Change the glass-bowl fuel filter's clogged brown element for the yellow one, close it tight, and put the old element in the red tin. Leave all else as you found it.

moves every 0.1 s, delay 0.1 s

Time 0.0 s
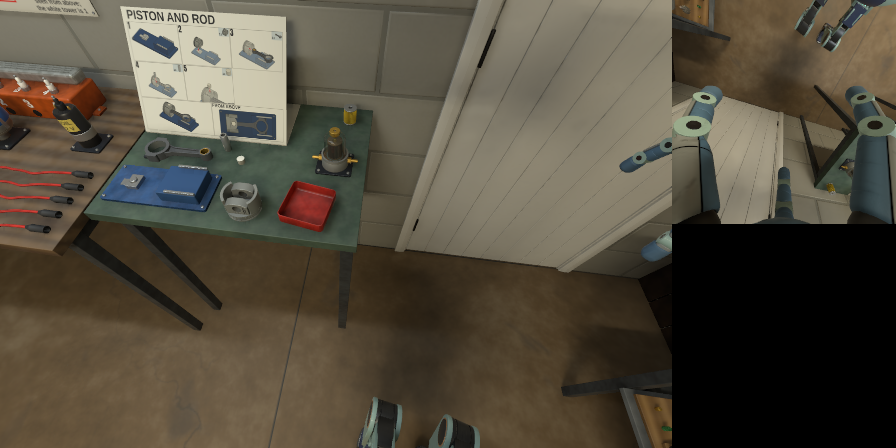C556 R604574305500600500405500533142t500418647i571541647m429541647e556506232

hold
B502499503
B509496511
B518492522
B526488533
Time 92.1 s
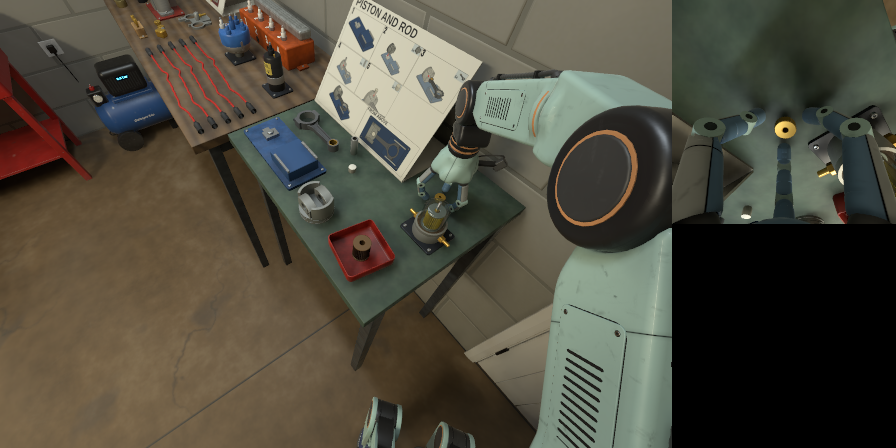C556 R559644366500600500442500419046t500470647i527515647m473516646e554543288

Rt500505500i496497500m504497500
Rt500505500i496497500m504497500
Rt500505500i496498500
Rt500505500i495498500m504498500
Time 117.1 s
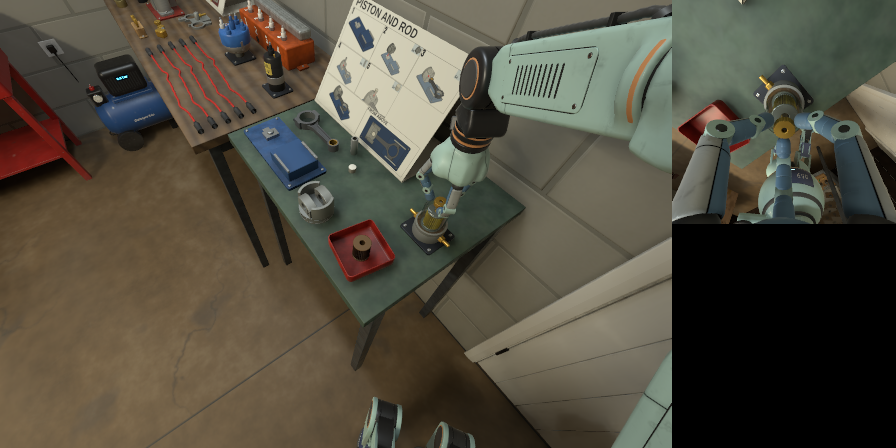C556 R548619344500600500590500456029t500478646i519512646m480511646e550521264

R500499500500445500500t500499500
R500500500500445500500t500499500
R500500500500444500500
R500500500500444500500
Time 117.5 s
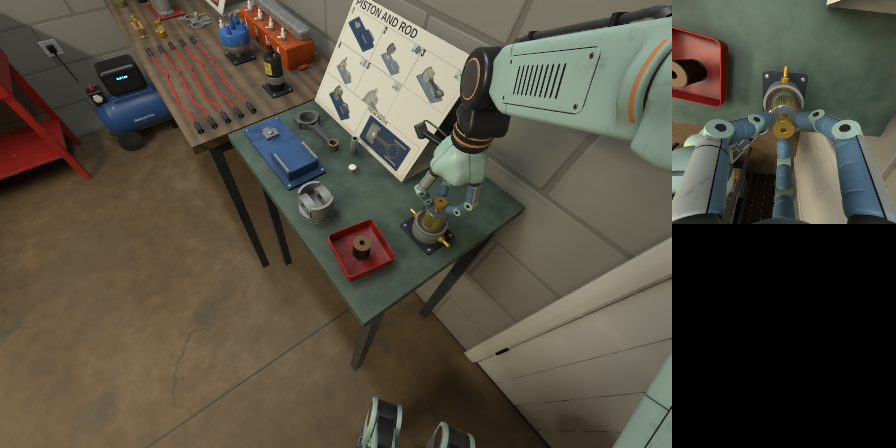C556 R548619344500600500593500536031t500476646i520512646m479512647e550521264

R500500500500445500500
R500500500500446500500
R500500500500446500500
R500500500500445499500
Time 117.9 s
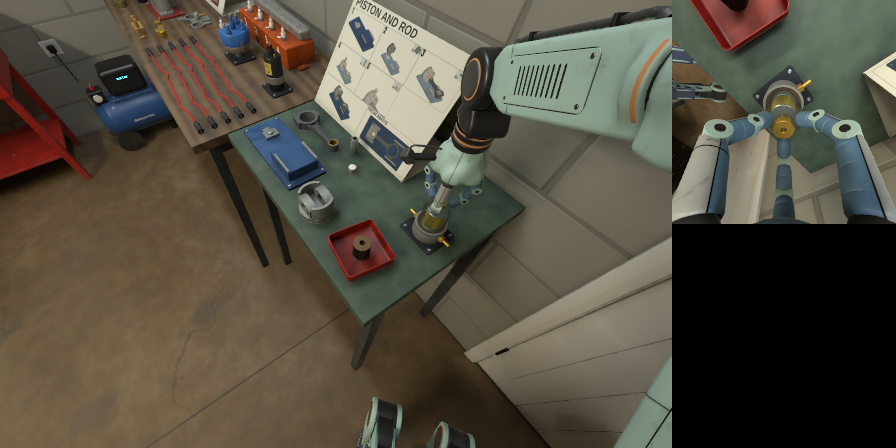C556 R548619344500600501537500593031t500476647i520512646m479512647e550521264

R500500500500444499500
R500500500499444500500
R500500500499446500500
R500500500500446500500
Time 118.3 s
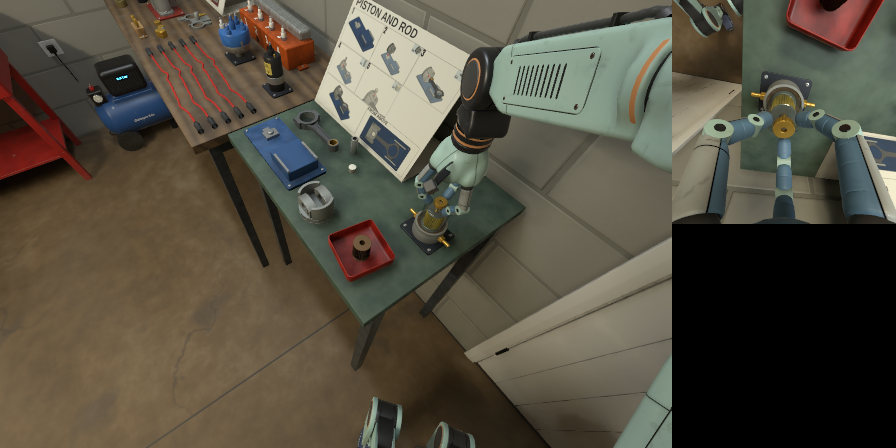C556 R548619344500600500455500589031t500476647i520512646m479512647e550521264

R500500500500445500500
R500500500500444500500
R500500500500446500500
R500500500500446500500
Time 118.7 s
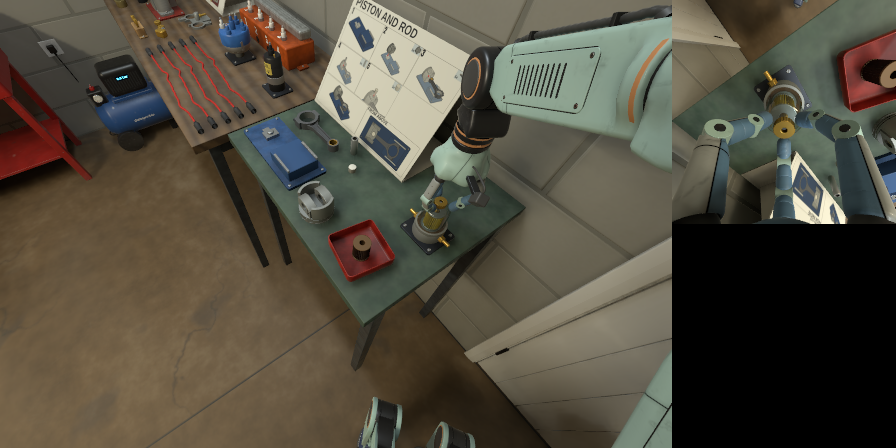C556 R548619344500600500404500527031t500476647i520512646m479512647e550521264

R500500500500445499500
R500500500500445499500
R500500500500445500500
R500500500500446500500
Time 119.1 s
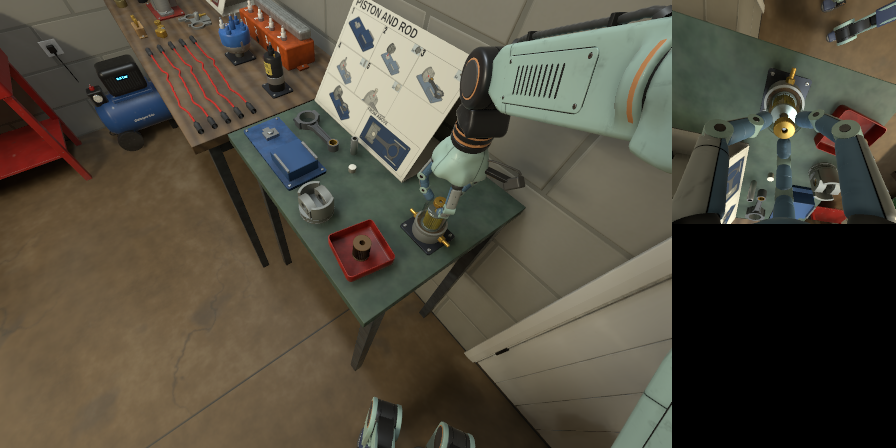C556 R548619344500600500415500448031t500476647i520512646m479512647e550521264

R500500500500448500500
R500500500500467500500
R500500500500489500500
hold
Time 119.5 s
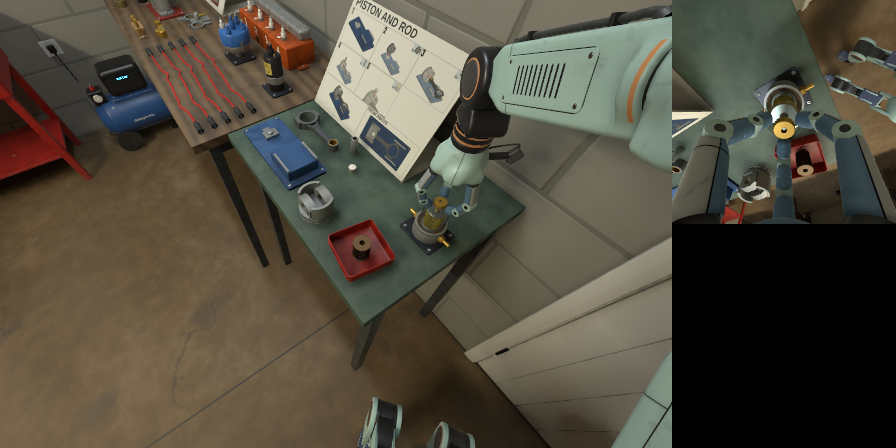C556 R548619344500600500459500409031t500476647i520512646m479512647e550521264

hold
hold
hold
R500501500
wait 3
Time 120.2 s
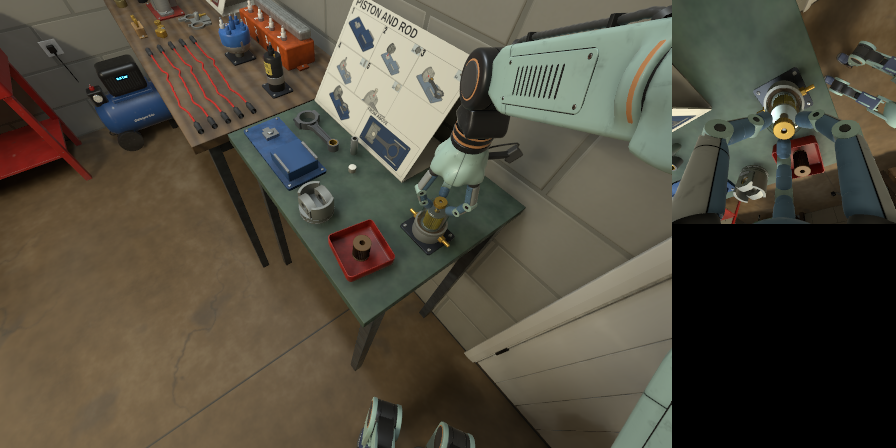C556 R548619344500600500459500409031t500476647i520512646m479512647e550521264

Rt500505500i496498500m505497500
hold
Rt500505500i496498500m505497500
Rt500505500i496498500
Rt500501500i499499500m503498499
Rt500509496i489494494m513493493
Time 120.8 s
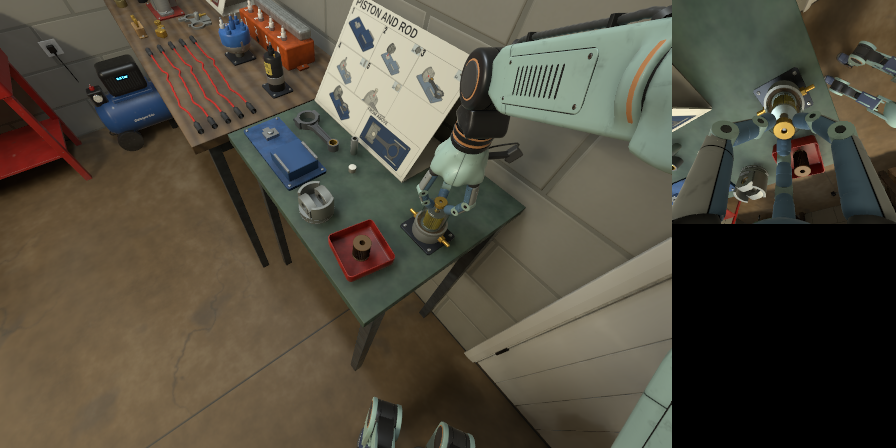C556 R548619344500600500459500409023t500481647i517510647m483510648e550521264

Rt500516491i480488487m522487486
Rt500521488i474485482m528484481
R500500500500512500500t500518490i478488486m523486485
R500499500500534500500t500513493i483490490m519489489
R500499500500550500500
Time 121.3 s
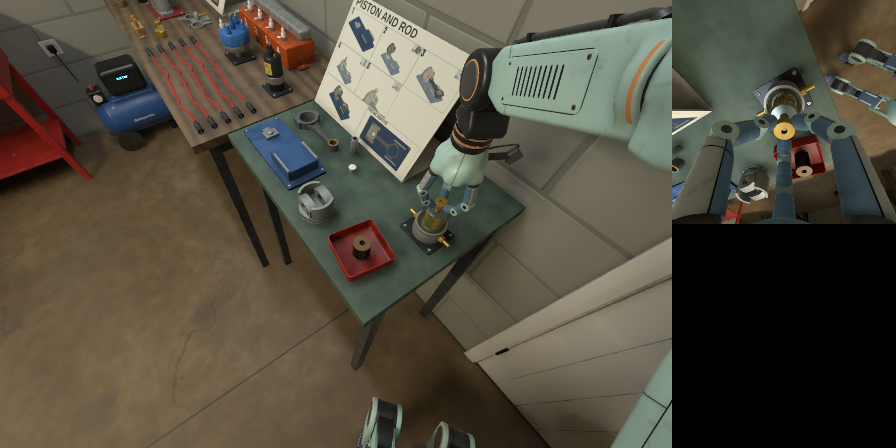C556 R552618342500600500447500415019t500483646i516509646m485509646e553519263

R500499500500554500500t500514493i481490489m520488488
R500499500501554500500t500517491i479489487m522486486
R500499500501555500500t500519490i476487485m524485484
R500499500500556500500t500520490i475487484m525485483
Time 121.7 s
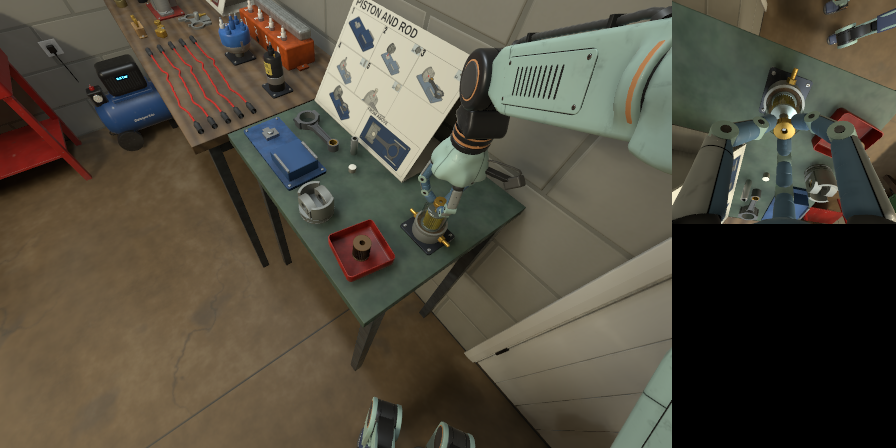C556 R552618342500600500402500480020t500482646i516509646m485509646e553519262

R500499500500556501500t500520489
R500499500500555501500
R500499500500555500500
R500499500500555500500
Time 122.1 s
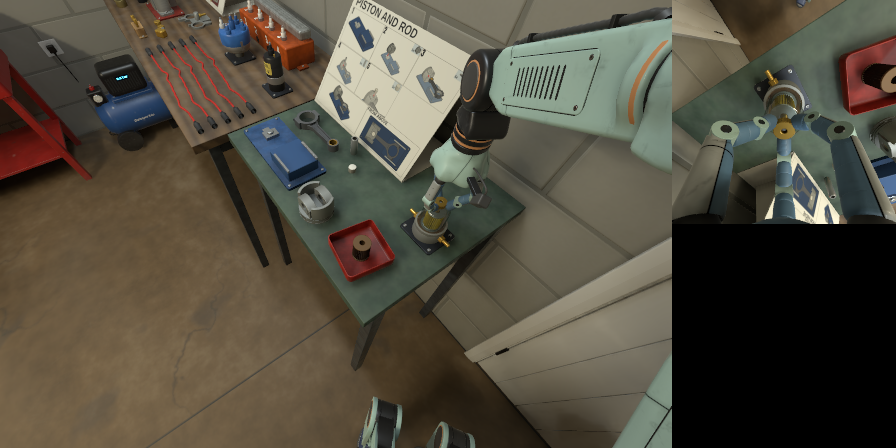C556 R552618342500600500419500559019t500483646i515509646m485509646e553519262

R500499500500556500500
R500499500500555500500
R500499500500556500500
R500499500500556501500
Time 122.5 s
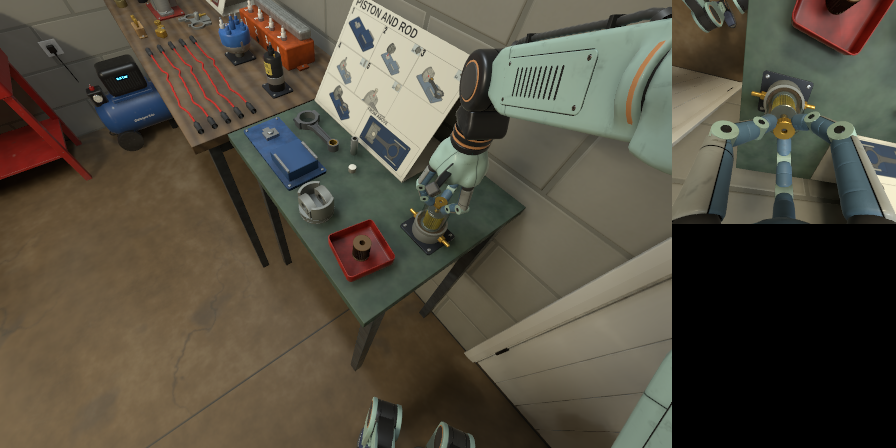C556 R548620344500600500490500599019t500482646i515509646m485509646e549521264

R500499500500555501500
R500499500500554500500
R500499500500556500500
R500499500500556500500
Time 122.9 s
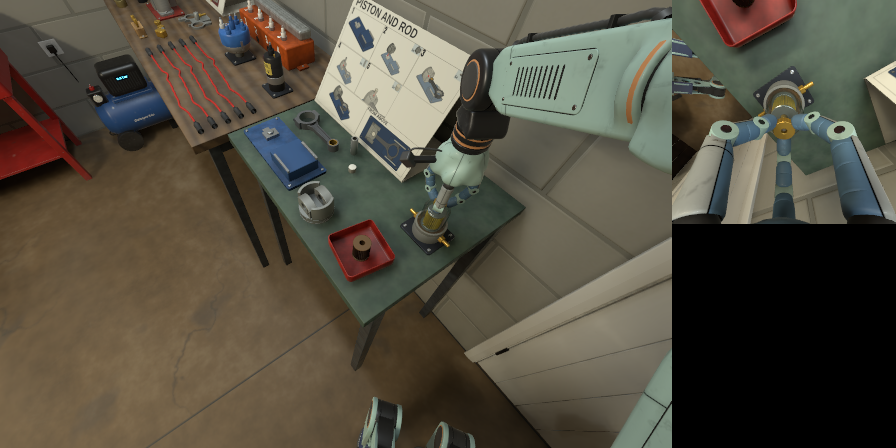C556 R552618342500600500567500575019t500483646i515509646m485509646e553519263

R500499500500554500500
R500499500500555500500
R500499500501556500500
R500499500501555500500
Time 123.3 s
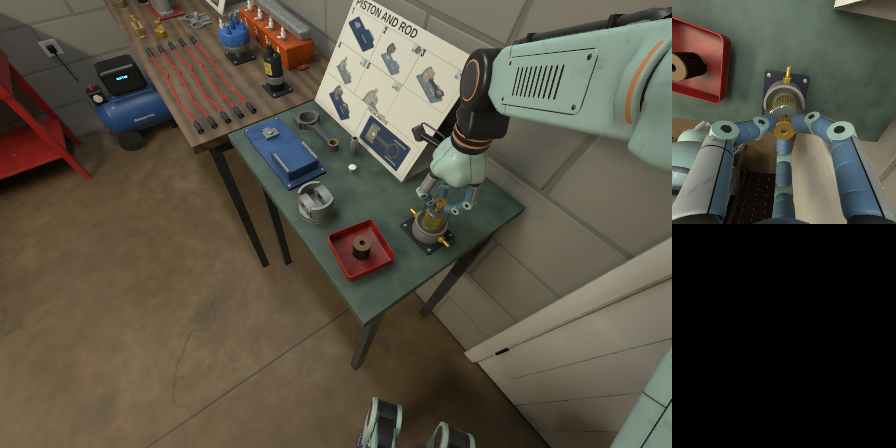C556 R552618342500600500600500502019t500483646i515509645m485509646e553519262

R500499500500556500500
R500499500500555500500
R500499500500554500500
R500499500500542500500i477486484
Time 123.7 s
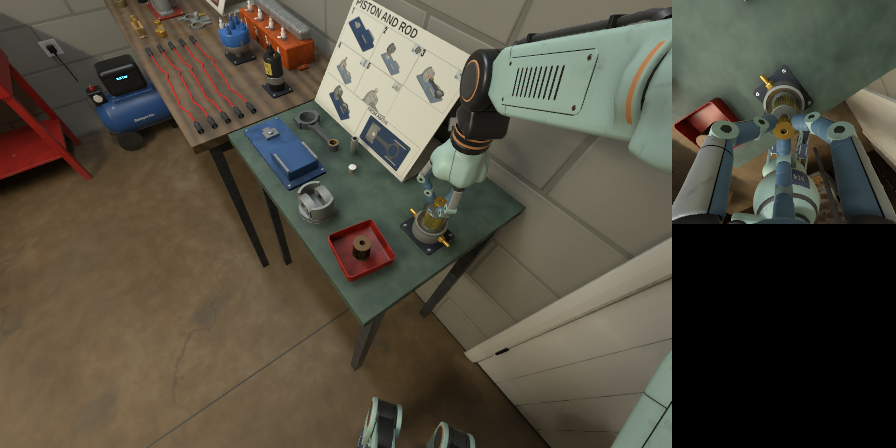C556 R552618342500600500569500427019t500483646i515509646m485509646e553519263

R500499500500521500500
Rt500517491i479487487m523487485
R500499500500501500500t500513493i483490490m518489489
hold
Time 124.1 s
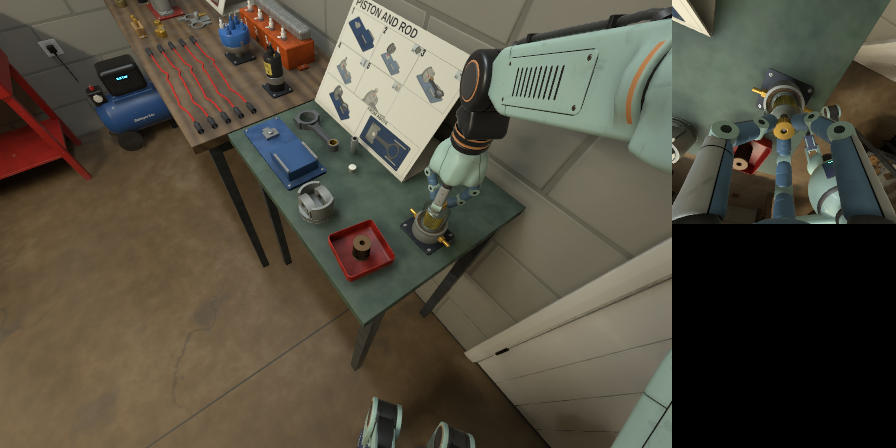C556 R552618342500600500545500411019t500482646i515509646m485509646e553519263

hold
Rt500507497i491495496m510494495
Rt500501500i499500500m501500500
Rt500498500i502501500m498501500
Rt500496500i503502500m497502500
hold
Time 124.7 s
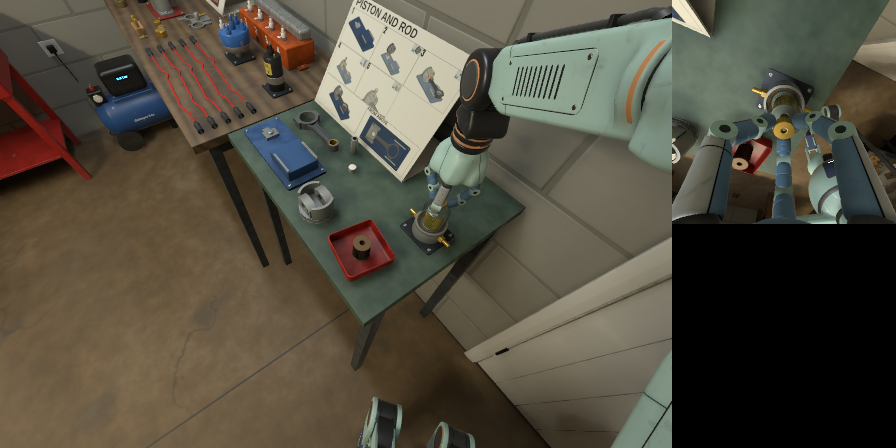C556 R548620344500600500545500410025t500480646i518510646m482510647e550521264

Rt500498500
Rm498501500
Rt500499500i501501500
R500500500500487500500i502501500
R500500500500465500500m499501500
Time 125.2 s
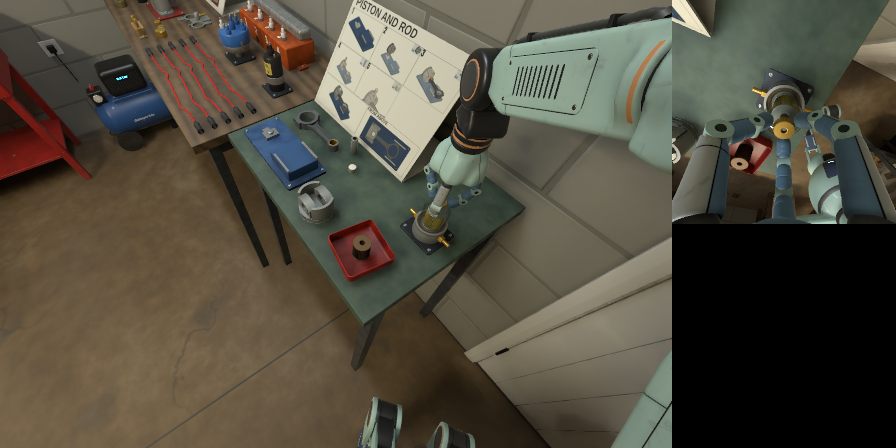C556 R548619344500600500551500414030t500477646i520512646m480511647e550521264

R500500500500450500500
R500500500500446500500
R500500500500445500500
R500500500500444500500
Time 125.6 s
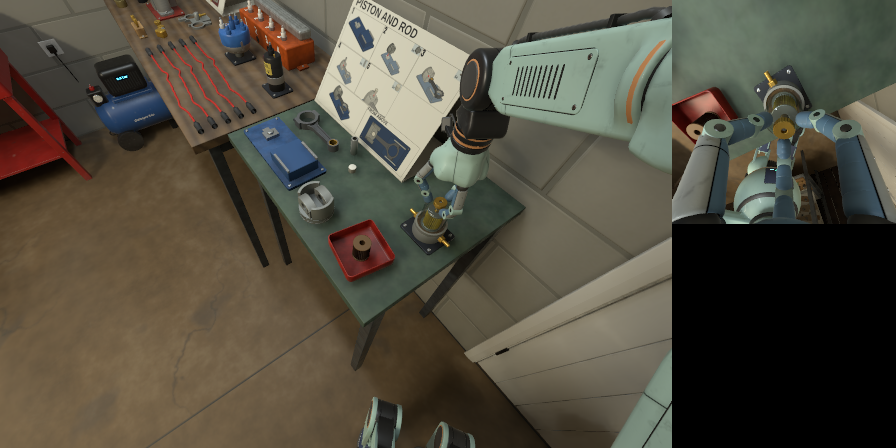C556 R548619344500600500597500475032t500477646i521512646m479512647e550521264

R500500500500445500500
R500500500500445500500
R500500500500445500500
R500500500500446500500
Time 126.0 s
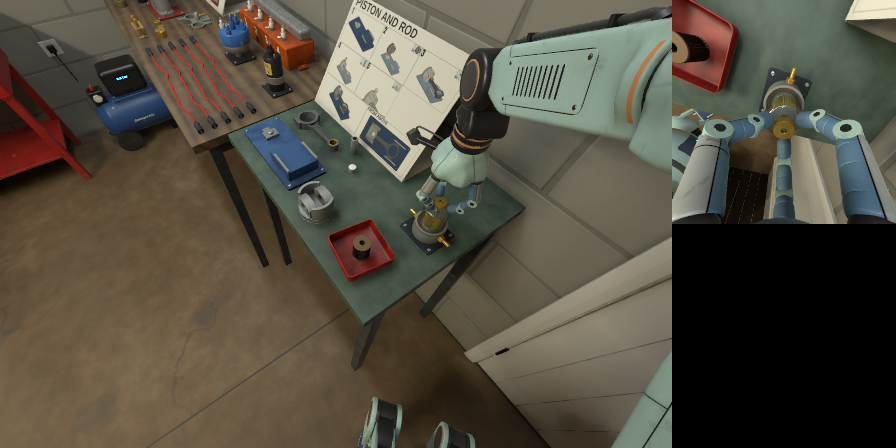C556 R548619344500600500583500555032t500477646i521512646m479512647e550521264

R500501500500446500500
R500501500500446500500
R500500500500445500500
R500500500500444500500
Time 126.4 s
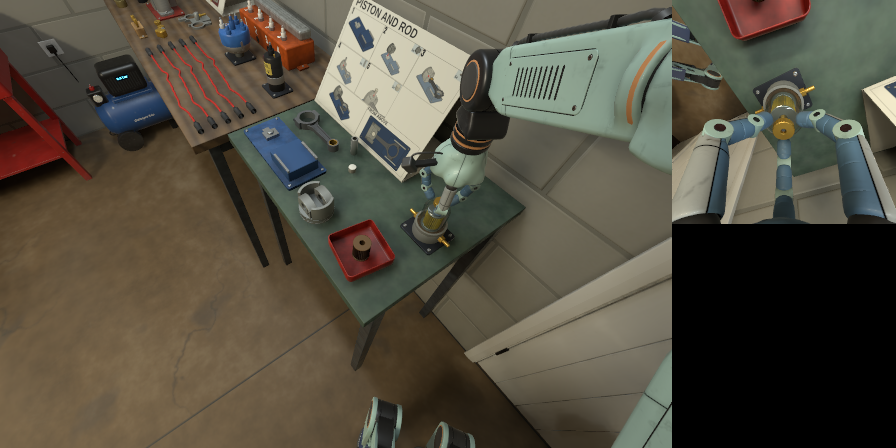C556 R548620344500600500516500599032t500477646i521512646m479512647e550521264

R500500500500445499500
R500500500500445499500
R500500500500446500500
R500500500500445500500
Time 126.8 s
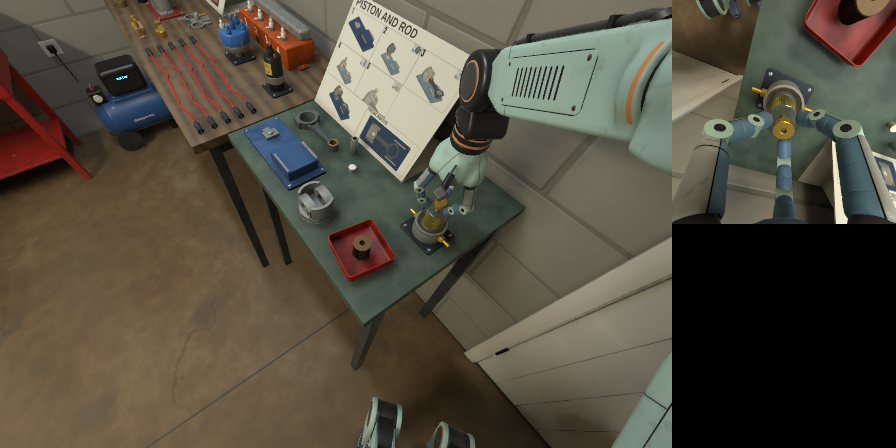C556 R548620344500600500438500578032t500477646i521512646m479512647e550521264

R500500500500445500500
R500500500500445499500
R500500500500445499500
R500500500500444500500
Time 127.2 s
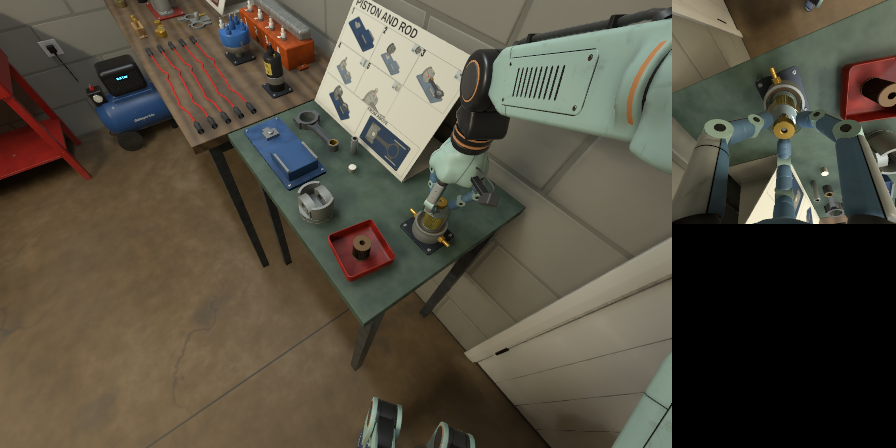C556 R548620344500600500400500508032t500477646i521512646m479512647e550521264

R500500500500444500500
R500500500500445500500
R500500500500446499500
R500500500500445499500
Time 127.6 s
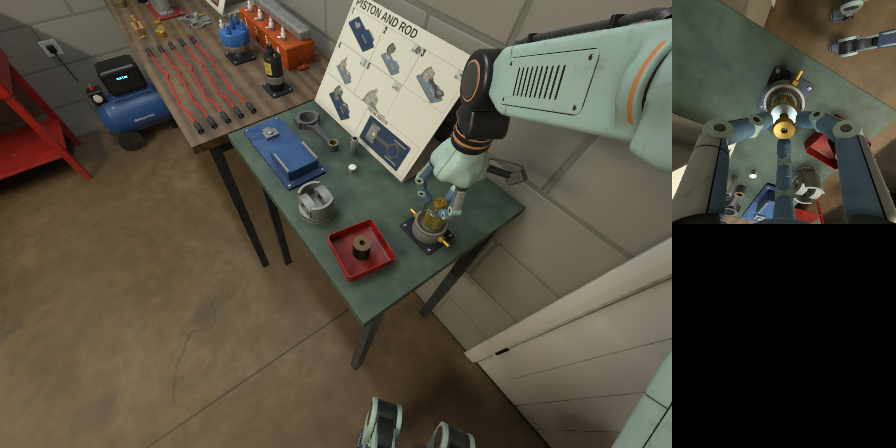C556 R548620344500600500427500431032t500477646i521512646m479512647e550521264

R500500500500457500500
R500500500500480500500
hold
hold
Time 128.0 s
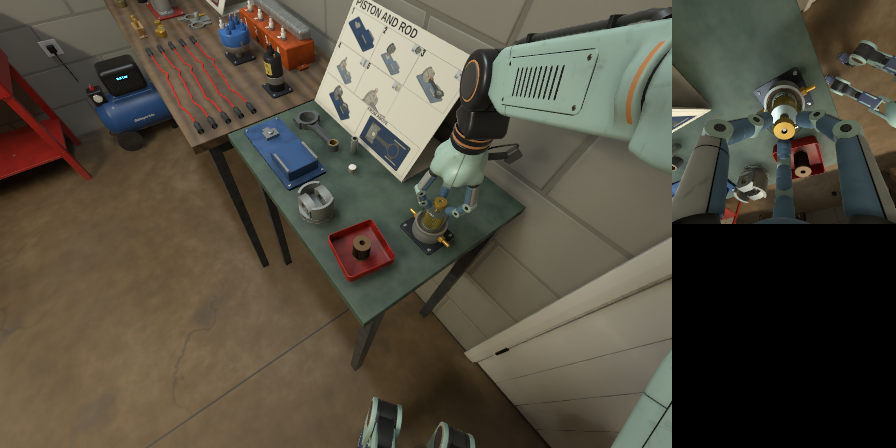C556 R548620344500600500459500409032t500477646i521512646m479512647e550521264

R500500500500500500500t500504501i497498501m505497500
hold
Rt500504500i496498500
Rt500506500i495497500m505497500
